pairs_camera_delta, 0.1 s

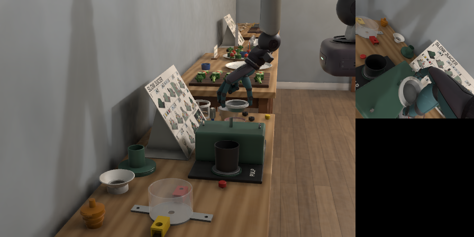R 205 -55 1485, 3 95 31, -100 5 -5, 79, tips 15 -1 125, 24 93 126, 6 93 125, -10 43 56, -22 42 51. Base. Camera 603, -3 -95 -30

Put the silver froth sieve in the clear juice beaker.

position x=+5 y=-11 z=+66 rotation rx=+0.2 ry=+5.5 rz=+1.7 grip=-15 thumb thumb_x=+1 thumb_y=+14 thumb_z=+1 index index_x=-1 index_y=-8 index_z=+1 middle middle_x=+0 middle_y=-7 middle_z=+0 ring ring_x=+0 ring_y=+0 ring_z=+0 little little_x=+0 little_y=+0 little_z=+0 | base forward=+0 left=+0 turn_left=+0.0
